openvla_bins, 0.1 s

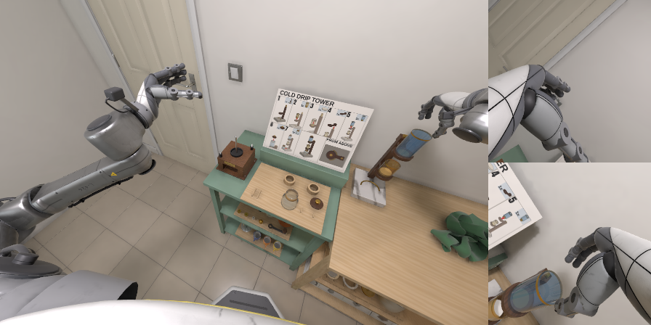R 611 -124 574, 31 50 81, 13 -86 49, 64, tips 12 11 134, 26 90 135, 7 91 135, -11 43 71. L -150 -222 473, 86 -38 33, 50 73 -46, 104, tips 9 10 133, 25 -112 135, 7 -113 135, -11 -113 131. Base. Camera 749, 0 -67 -75

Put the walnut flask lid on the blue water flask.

127 127 127 128 128 128 157 128 128 128 128 128 128 128 128 128 128 128 128 128 128 128 128 128 128 255 128 128 128 128 128 128 128 128 128 128 128 128 128 128 128
